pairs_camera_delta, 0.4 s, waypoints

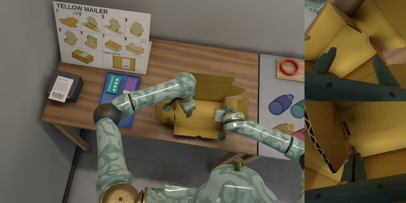R 319 45 1208, 6 -17 98, -99 -13 4, 2. L 134 22 1142, 10 38 92, -42 -82 39, 78. Base. Camera 1179, 1 -36 -93

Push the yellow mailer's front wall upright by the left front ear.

R: position x=+1 y=+3 z=+4 rotation rx=-1.4 ry=-0.1 rz=+0.1 grip=-2 | L: position x=-33 y=+3 z=+0 rotation rx=-7.1 ry=+5.8 rz=+28.8 grip=+30 | base forward=+0 left=+0 turn_left=+0.0
